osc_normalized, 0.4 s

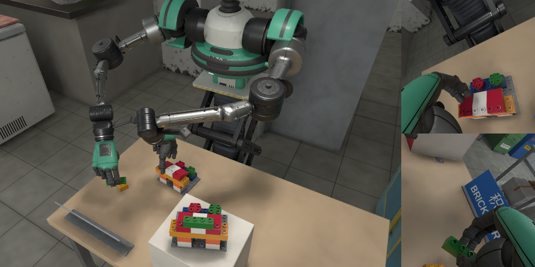R 566 -155 81, 1 -1 -100, 78 63 0, 10, tips 15 35 124, 23 60 125, 7 59 125, -10 43 56, -22 42 52. L 470 -8 142, 15 5 -99, 96 25 16, 70, tips 15 -5 124, 23 -89 125, 6 -90 125, -10 -40 66, -21 -39 60. Base. Camera 1020 410 812, -69 -37 -63, -47 88 0

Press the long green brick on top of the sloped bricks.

[-0.334, 0.404, 0.180, -0.007, -0.008, -0.611, 1.00, 0.000, 0.000, 0.000, 0.000, 0.000, 0.000, 0.000, 0.000, 0.000, 0.000, 0.000, 0.000, 0.000, 0.000, 0.000, -0.008, 0.359, 0.017, -0.034, 0.055, 0.831, -0.47, 0.000, 0.000, 0.000, 0.000, 0.000, 0.000, 0.000, 0.000, 0.000, 0.000, 0.000, 0.000, 0.000, 0.000, 0.000, 0.000, 0.000, 0.000]
